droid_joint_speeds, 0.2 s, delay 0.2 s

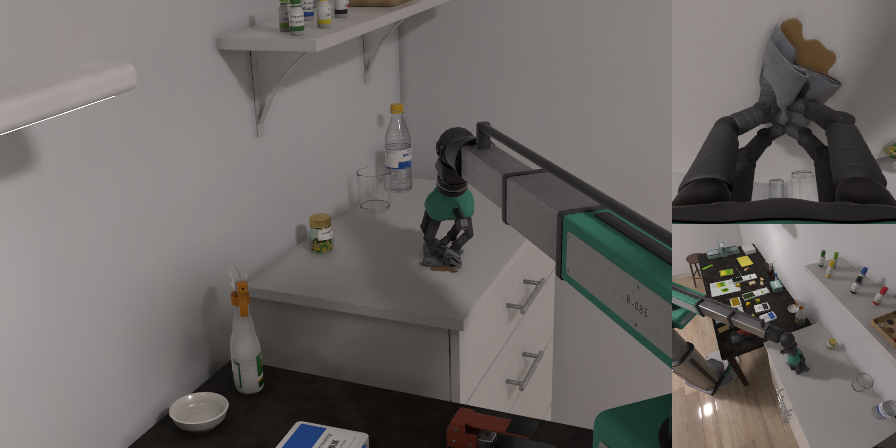R joints 96 184 184 0 -69 -90, -41 -929 882, -4 -35 -94, 100 -10 0, 1, tips 18 -7 144, 18 10 144, -18 7 148, -18 -6 148. Torso joints 783. Camera 689 658 1579, -28 -89 -34, -95 32 -6

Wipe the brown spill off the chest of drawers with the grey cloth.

[0.09, -0.048, -0.048, 0.02, 0.03, -0.03, 1.00, 0.000, 0.000, 0.000, 0.000, 0.000, 0.000, 0.000, 0.000, 0.000, 0.000, 0.000, 0.000, 0.000]
